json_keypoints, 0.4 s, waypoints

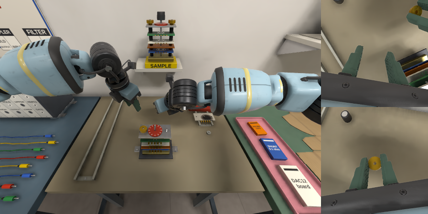R 601 -5 86, 57 30 -76, 48 -88 1, 22. L 567 111 127, 21 -16 -96, -61 -80 0, 42. Base. Head 0 43. Camera 217 0 443, 73 0 -68, 0 -100 0
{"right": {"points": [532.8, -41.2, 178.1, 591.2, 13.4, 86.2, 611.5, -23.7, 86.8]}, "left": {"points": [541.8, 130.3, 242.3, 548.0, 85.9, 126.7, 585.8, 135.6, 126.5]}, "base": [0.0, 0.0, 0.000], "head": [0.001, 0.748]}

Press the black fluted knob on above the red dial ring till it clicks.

{"right": {"points": [423.8, -50.3, 249.8, 490.9, -10.7, 157.9, 499.0, -29.0, 158.1]}, "left": {"points": [629.1, 175.5, 182.8, 661.5, 119.3, 77.2, 693.4, 173.0, 76.8]}}
